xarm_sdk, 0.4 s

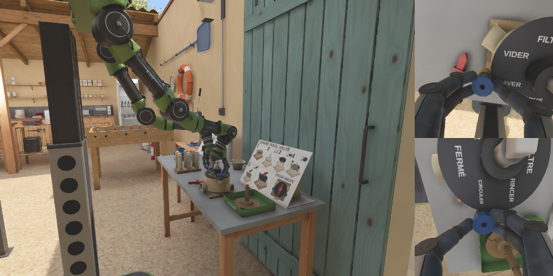R 575 -85 930, 9 -1 -100, 99 4 9, 22, tips 0 -22 144, 12 17 146, -12 17 146. L 576 76 930, 1 10 -99, 0 -99 -10, 21, tips 0 20 144, 12 -18 146, -12 -19 146. Base. Camera 47 -1151 1329, 39 91 -17, 92 -39 -1
right.set_servo_cartesian([574.9, -84.5, 929.6, 174.7, 0.5, 92.3])
right.set_gripper_position(145)
right.move_thumb(0.0, -21.9, 144.0)
right.move_index(11.5, 16.5, 145.9)
right.move_middle(-11.5, 16.9, 146.3)
left.set_servo_cartesian([576.1, 75.8, 929.9, -174.2, -0.4, -0.3])
left.set_gripper_position(141)
left.move_thumb(0.0, 19.7, 144.4)
left.move_index(11.5, -18.1, 146.3)
left.move_middle(-11.5, -18.6, 146.2)
base.move(0.0, 0.0, 0.0)

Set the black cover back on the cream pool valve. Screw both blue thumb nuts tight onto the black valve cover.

right.set_servo_cartesian([574.5, -83.5, 929.6, 175.0, 0.5, 27.9])
right.set_gripper_position(44)
right.move_thumb(0.0, -3.8, 136.9)
right.move_index(11.5, 2.1, 140.4)
right.move_middle(-11.5, 1.0, 139.3)
left.set_servo_cartesian([573.9, 76.4, 929.7, -174.6, -0.1, -65.1])
left.set_gripper_position(43)
left.move_thumb(0.0, 0.0, 135.7)
left.move_index(11.5, -2.0, 140.1)
left.move_middle(-11.5, -2.4, 140.1)
base.move(0.1, 0.0, 0.0)
